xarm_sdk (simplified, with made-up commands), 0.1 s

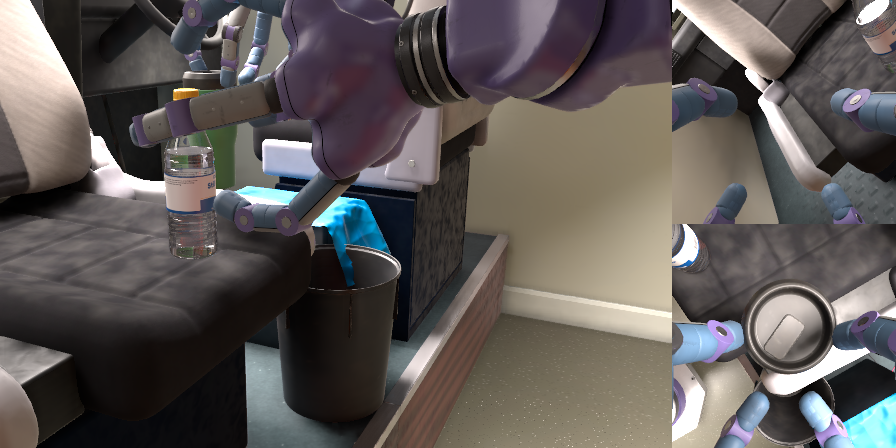R 764 -48 622, 20 17 -97, 16 -98 -13, 69, tips 0 -56 179, 60 6 178, 0 33 173, -32 0 173. L 587 388 630, 93 -23 -29, -24 -97 -2, 109, tips 0 65 179, 65 0 179, 0 -64 179, -65 0 179. Camera 340 872 713, 27 -91 -30, -96 -29 1
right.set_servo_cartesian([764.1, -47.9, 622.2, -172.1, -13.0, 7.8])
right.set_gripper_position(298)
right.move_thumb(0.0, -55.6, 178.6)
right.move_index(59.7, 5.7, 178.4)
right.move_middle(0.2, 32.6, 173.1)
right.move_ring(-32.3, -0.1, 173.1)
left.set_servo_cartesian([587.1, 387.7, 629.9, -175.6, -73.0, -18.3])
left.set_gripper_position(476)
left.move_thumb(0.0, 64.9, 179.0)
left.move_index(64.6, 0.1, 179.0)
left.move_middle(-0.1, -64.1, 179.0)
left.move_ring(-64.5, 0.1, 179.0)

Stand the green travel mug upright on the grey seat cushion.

right.set_servo_cartesian([776.2, -23.9, 613.3, -171.4, -13.9, 9.1])
right.set_gripper_position(235)
right.move_thumb(0.0, -42.2, 175.5)
right.move_index(39.6, -9.0, 173.3)
right.move_middle(0.2, 32.2, 172.9)
right.move_ring(-32.0, -0.1, 172.9)
left.set_servo_cartesian([586.7, 387.7, 630.1, -175.7, -73.1, -18.3])
left.set_gripper_position(477)
left.move_thumb(0.0, 65.4, 179.2)
left.move_index(64.5, 0.1, 179.2)
left.move_middle(-0.1, -64.5, 179.0)
left.move_ring(-64.7, -0.6, 178.9)
